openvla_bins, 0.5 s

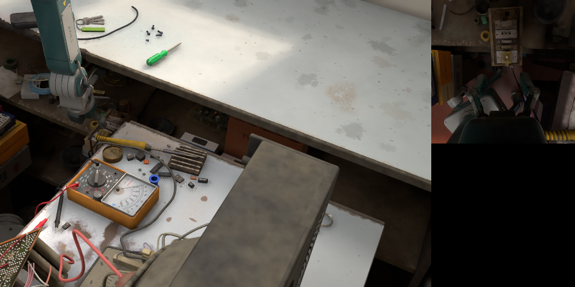R -311 -56 1464, 6 40 91, 93 31 -19, 56. Camera 1711, 9 -72 -68

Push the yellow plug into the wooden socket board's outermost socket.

117 117 102 129 128 128 213
